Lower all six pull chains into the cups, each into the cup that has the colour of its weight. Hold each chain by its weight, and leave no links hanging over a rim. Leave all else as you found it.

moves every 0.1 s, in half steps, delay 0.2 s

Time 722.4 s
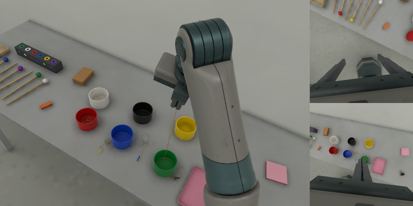C547 R525614355500593537592515463003e539613273 L349651391500600500600500505128e282596340

hold
hold
hold
hold
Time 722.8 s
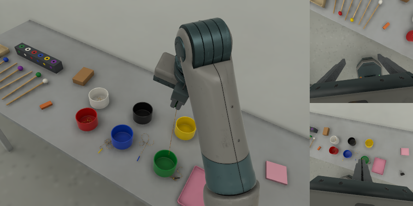C547 R525614355500593537592515463003e539613273 L349651391500600500600500505128e282596340

hold
hold
hold
hold
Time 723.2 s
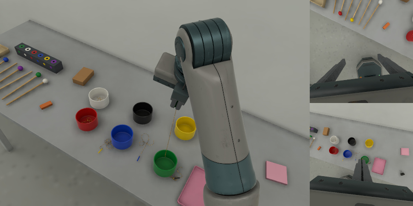C547 R525614355500593537592515463003e539613273 L349651391500600500600500505128e282596340

hold
hold
hold
hold
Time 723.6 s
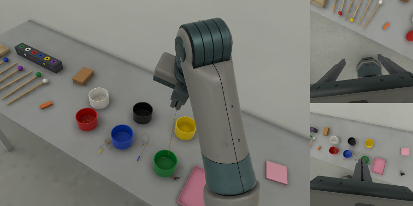C547 R525614355500593537592515463003e539613273 L349651391500600500600500505128e282596340

hold
hold
R499502499
R499524499
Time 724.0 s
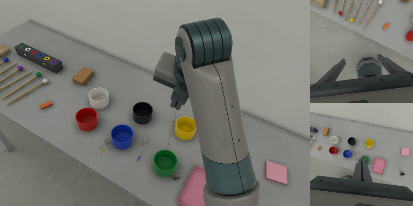C547 R525614355500593537592515463003e539613273 L349651391500600500600500505128e282596340

R497556500497500500500
R496594498493500498500
R496624498487500501500
R496642498482500501500
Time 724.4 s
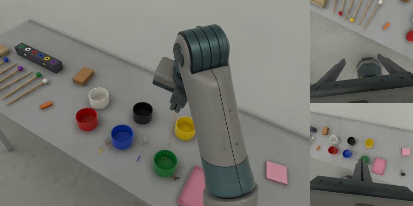C547 R525617355500593537592515463003e539615273 L348651391500600500600500505128e282596340

R497650497476500501500
R497652497473500501500
R497652497470500501500
R497654500467500501500e498514510
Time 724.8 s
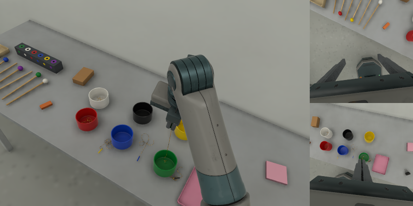C547 R524640356500596527592511461003e541624270 L349651391500600500600500505128e282596340

R499654501470500501500e498508516
R501654504472500499500e497502520
R503652509476500501500e497504523
R504652510482500501500e497508523
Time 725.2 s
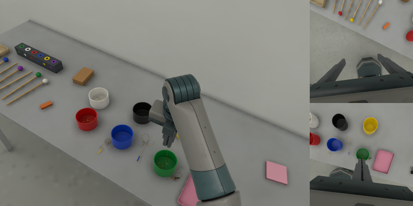C547 R524664356500599511592504460003e541627271 L349651391500600500600500505128e282596340

R504650510489500500500
R504640507
R501622504
R500592500
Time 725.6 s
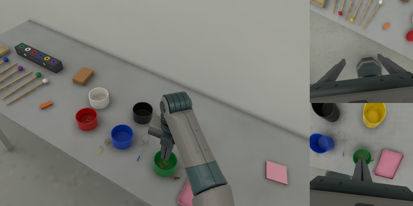C547 R525688358500600500592500460003e541628274 L349651391500600500600500505128e282596340

R499564499
R497536497
hold
hold
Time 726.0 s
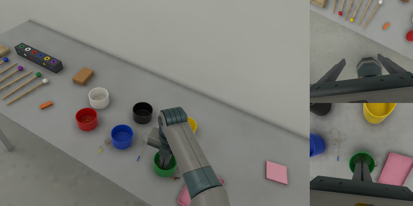C547 R525703358500600500592500460003e541631274 L349651391500600500600500505128e282596340

hold
hold
R500498497500500500517
hold
hold
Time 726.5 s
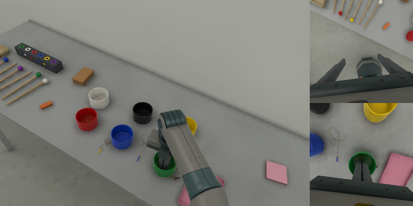C547 R525705358500600500592500460003e541631274 L348651391500600500600500505128e282596340

R499496499
hold
hold
hold
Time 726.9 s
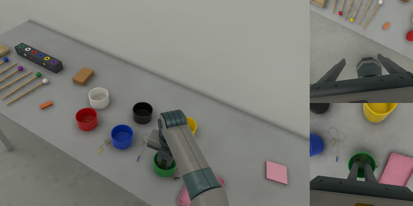C547 R525705358500600500592500460020e541631274 L349651391500600500600500505128e282596340

hold
R499474499
R496450498
R487418501
R473398506
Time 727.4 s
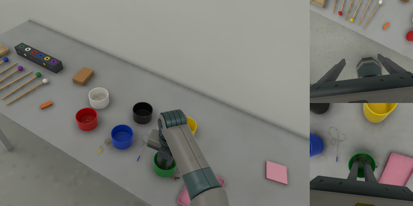C547 R525704358500600500592500460020e541631274 L349651391500600500600500505128e282596340

R440406518500502500500
R410428530
R389466537e477452572
R387496536
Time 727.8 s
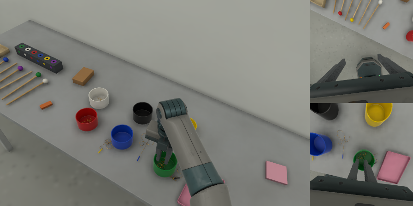C547 R522691359500600501592500460020e541629276 L349651391500600500600500505128e282596340

R407516528
R433526520
R462522509
R480512505
